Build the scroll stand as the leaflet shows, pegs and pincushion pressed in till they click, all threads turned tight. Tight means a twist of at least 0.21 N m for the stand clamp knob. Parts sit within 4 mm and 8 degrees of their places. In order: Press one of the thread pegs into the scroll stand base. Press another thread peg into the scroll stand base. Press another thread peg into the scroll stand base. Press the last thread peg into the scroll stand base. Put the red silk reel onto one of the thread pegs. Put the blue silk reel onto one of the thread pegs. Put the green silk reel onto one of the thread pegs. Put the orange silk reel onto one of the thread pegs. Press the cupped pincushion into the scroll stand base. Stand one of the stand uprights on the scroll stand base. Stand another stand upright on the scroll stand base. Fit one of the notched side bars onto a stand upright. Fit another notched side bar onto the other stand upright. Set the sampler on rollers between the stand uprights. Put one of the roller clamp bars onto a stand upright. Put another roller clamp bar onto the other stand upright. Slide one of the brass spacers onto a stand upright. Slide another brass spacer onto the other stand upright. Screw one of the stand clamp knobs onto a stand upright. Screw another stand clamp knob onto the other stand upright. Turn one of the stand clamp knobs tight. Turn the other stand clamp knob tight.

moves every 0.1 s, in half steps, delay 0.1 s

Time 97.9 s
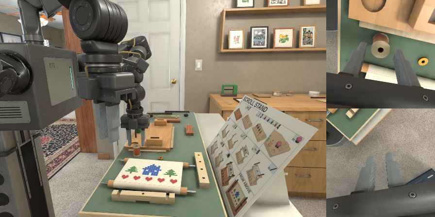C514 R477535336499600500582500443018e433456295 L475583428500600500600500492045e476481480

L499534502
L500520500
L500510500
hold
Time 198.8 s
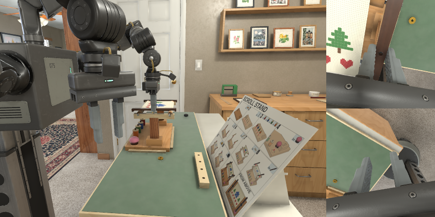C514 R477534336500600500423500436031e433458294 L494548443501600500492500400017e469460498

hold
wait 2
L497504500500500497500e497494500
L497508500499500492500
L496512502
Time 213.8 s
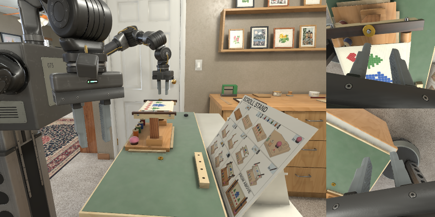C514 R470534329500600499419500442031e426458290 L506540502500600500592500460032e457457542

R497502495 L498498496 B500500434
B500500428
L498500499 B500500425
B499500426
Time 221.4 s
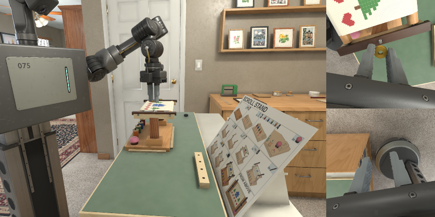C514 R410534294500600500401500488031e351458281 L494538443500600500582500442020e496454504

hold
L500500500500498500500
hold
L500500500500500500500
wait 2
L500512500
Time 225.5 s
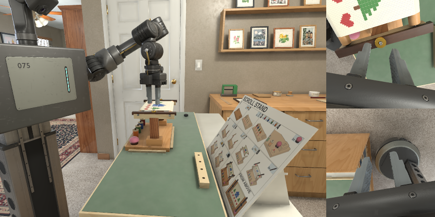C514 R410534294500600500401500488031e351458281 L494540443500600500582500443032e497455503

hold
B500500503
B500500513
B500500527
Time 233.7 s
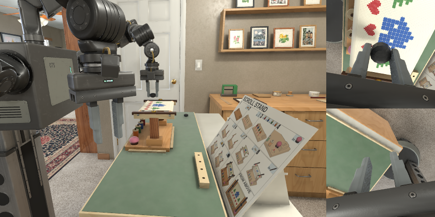C514 R477534336500600500423500437031e433458293 L492538470500600500600500491031e461452523

L510492407
L508494421
L506496440
L506496453
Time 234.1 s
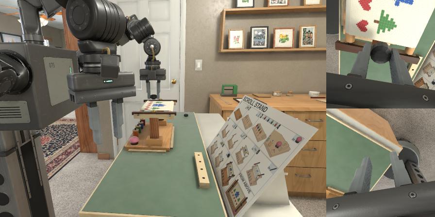C514 R477535336500600500423500437031e433458293 L494536451500600500600500491031e465452504

L504496467
L503498481
L501500493
L500500497
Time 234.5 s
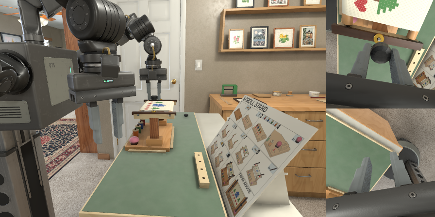C514 R477534336500600500423500437031e433458293 L495535443500600500600500491031e465452497

hold
hold
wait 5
L500498503
hold
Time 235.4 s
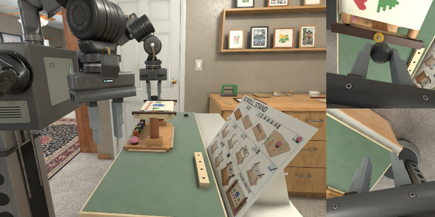C514 R477534336500600500423500437031e433458293 L495535443501600500600499491031e466452497

hold
L499500502
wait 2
L496512499
L493522499
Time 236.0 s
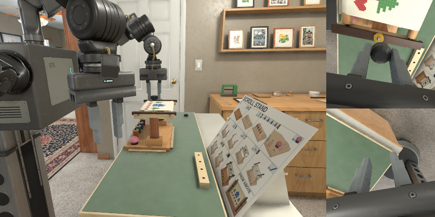C514 R477534336500600500423500437031e433458293 L495535443501600500600499491031e465452497

L494526501
L499526502
L499528502
L500528500e507510495
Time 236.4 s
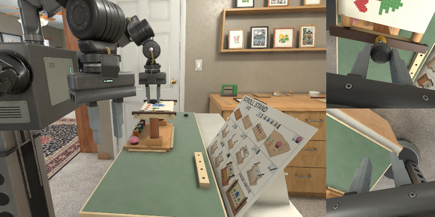C514 R477534336500600500423500437031e433458293 L494540443500600500600500491031e467455498

L500524500
L500520500
L499514502
L499510502
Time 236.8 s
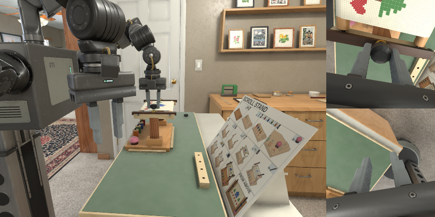C514 R477534336500600500423500437031e433458293 L494545443500600500600500491031e469457497

hold
L500504500502500501500
hold
hold
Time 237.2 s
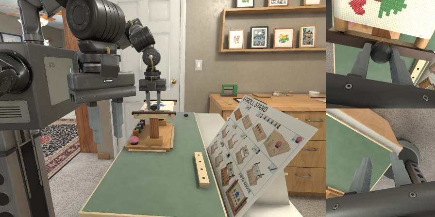C514 R477534336500600500423500437031e433458293 L494546443501600500600499491031e469458497

hold
L499504502500518500500
L499504502500540500500
L499504502500570503500
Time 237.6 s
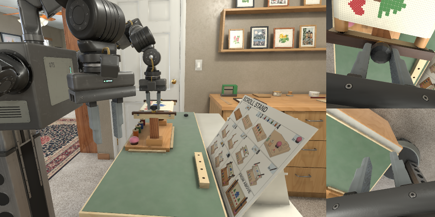C514 R477534336500600500423500437031e433458293 L494546443501600500599499487031e469458497

L499504502502596501500
L499504502502610501500e488478490
L499504502502614501500
L499504502500616500500
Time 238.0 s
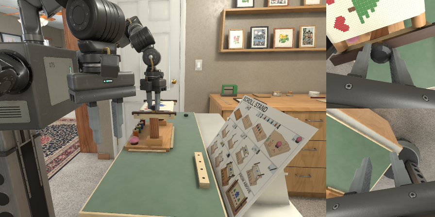C514 R477534336500600500423500437031e433458293 L494546443500600500574500432031e467455496

L500504503500616500500e486480488
L500504503502616501500
L500504503502614501500
L500504503500614500500
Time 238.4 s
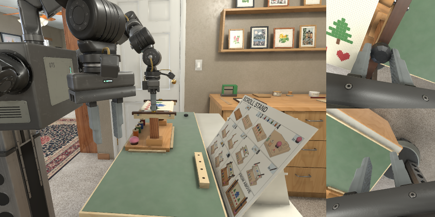C514 R477534336500600500423500437031e433458293 L493546443500600499501499400031e464450494

L500504503500616500500e484478482
L502504501500616500500
L502504501500616500500
L502504501500614500500e495496491
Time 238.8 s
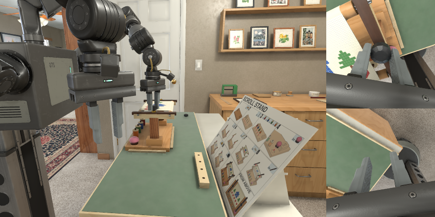C514 R477534336500600500423500437031e433458293 L494546444500600499427499431031e461446491

L502504501500616500500
L503504500500616500500e503502497
L503504500500616500500
L501504498500616500500e504504498
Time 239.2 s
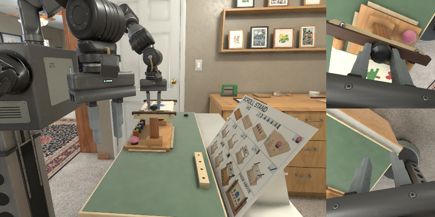C514 R477534336500600500423500437031e433458293 L494546444499600500400499505031e460445489

L501504498500614500500e504508501
L501504498500612500500
L501504498500608500500e496496492
L501504498500586500500
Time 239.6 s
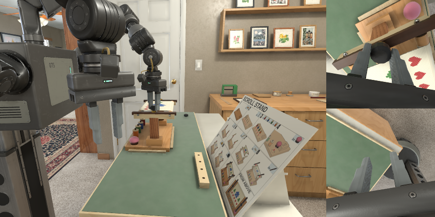C514 R477534336500600500423500437031e433458293 L494547443499600501435499576031e460445489

L500504500500560500500
L500504500500532500500
hold
hold
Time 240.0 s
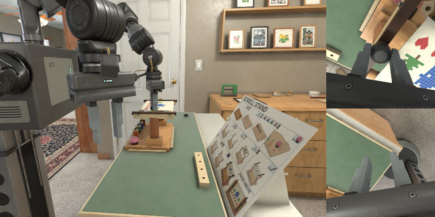C514 R477534336500600500423500437031e433458293 L494547443500600501476499597031e459444487

hold
L500504500500500500511
hold
hold
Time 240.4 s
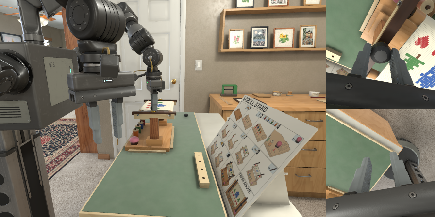C514 R477534336500600500423500437031e433458293 L494547443500600501477499597038e459444487

hold
hold
hold
L500476500
L500456503500498500500
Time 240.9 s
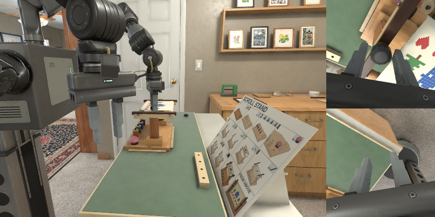C514 R477534336500600500423500437031e433458293 L494547443500600501477499597042e459444487

L506450518498490499500
L513460537498480496504
L520474554497470495500
L526488563495464493500
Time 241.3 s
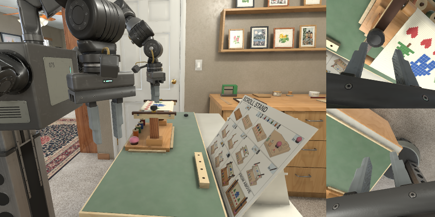C514 R477534336500600500423500437031e433458293 L496537448502600500467500594043e456439491

L529494566495462493500
L527494564495462493500
L524494565495462493500e503512565
L524494565495462493500e505522572
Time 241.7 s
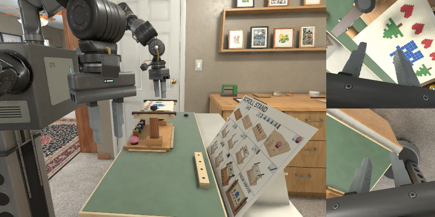C514 R477534336500600500423500437031e433458293 L502536462507600498443506582046e455439503

L526494566495462493500e506526570
L529492566494464495500e500520565
L527494564494464495500e500524565
L527494564494462495500e497524563
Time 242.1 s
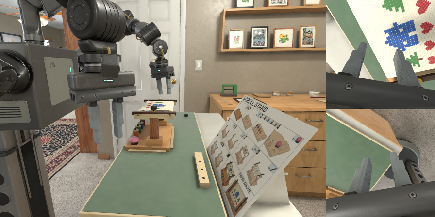C514 R477534336500600500423500437031e433458293 L507535475511599495424512563046e456443518

L524494565492462494500
L526492566492462494500
L526492566491464495500
L527494564491464495500e492528553
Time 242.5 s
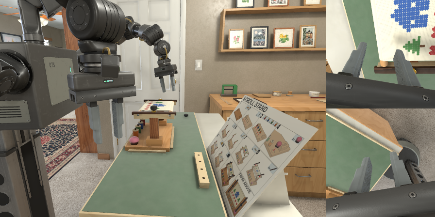C514 R477534336500600500423500437031e433458293 L513533488517598494410518540046e455447530

L527496564491462495500e492534553
L526502566491462495500e490528546
L526508566490464494500
L524516565488464495500
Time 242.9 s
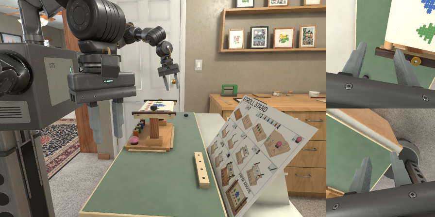C514 R477534336500600500423500437031e433458293 L519533502522597492404523513046e453453541

L526526563488464495500
L527536564488464495500
L527544564488464495500
L527548564487464497500
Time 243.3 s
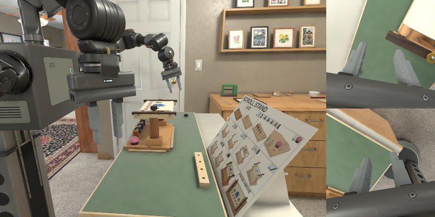C514 R477534336500600500423500437031e433458293 L524539515527596490404526486046e451460550

L526550566487464497500
L526550566485464496500
L526550566485464496500
L527550564485464496500
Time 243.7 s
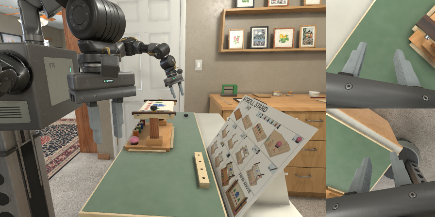C514 R477534336500600500423500437031e433458293 L530549529532594488412525459046e450470557

L527550564484464497500
L526550563484466497500
L524550565483466496500
L524550565483466496500
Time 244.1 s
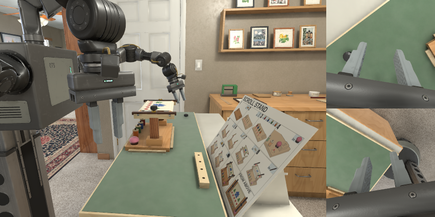C514 R477534336500600500423500437031e433458293 L535560542537592486426520436046e450480562

L526550566484466497500
L527550564484466497500
L526550563481466497500
L526548563481466497500
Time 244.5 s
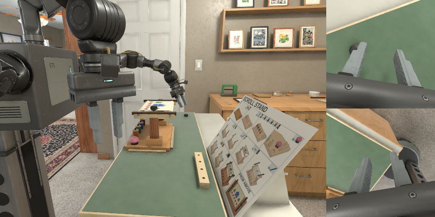C514 R477534336500600500423500437031e433458293 L541571556542589484445511417046e451490564

L524542556484470497500
L520538548486476498500
L513526534488482498500
L509516520494488498500
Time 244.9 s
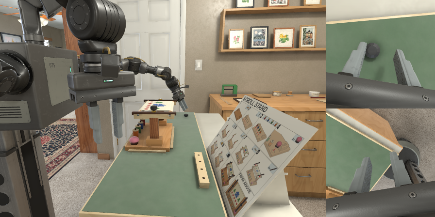C514 R477534336500600500423500437031e433458293 L545579567546587482462501407046e453500562

L505506509
hold
L500500500500500500500
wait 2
L502514501
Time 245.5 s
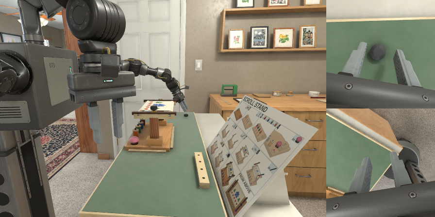C514 R477534336500600500423500437031e433458293 L546581569547586483466500406046e454503561

L503528500
L503542500
L503544500
L501536498
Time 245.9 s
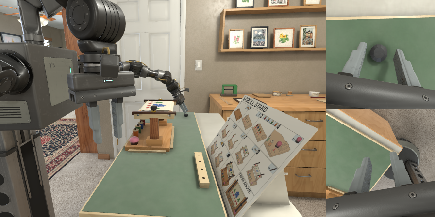C514 R477534336500600500423500437031e433458293 L547586569547587483466500406046e456507560

L500522500500498500500
hold
L498502499
hold
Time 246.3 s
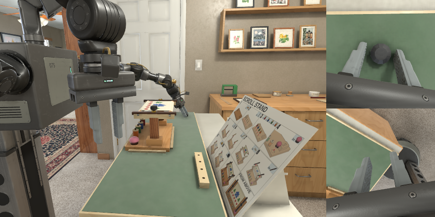C514 R477534336500600500423500437031e433458293 L547591569547587483466500406046e457510558

L500500500500500500460
L500500500500500500460
L500500500500500500460
L500500500500500500468
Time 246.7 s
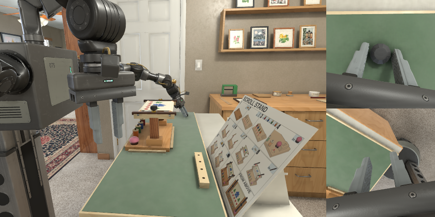C514 R477534336500600500423500437031e433458293 L547591569547587483466500406032e457510559

hold
hold
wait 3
L475482487
L449468473
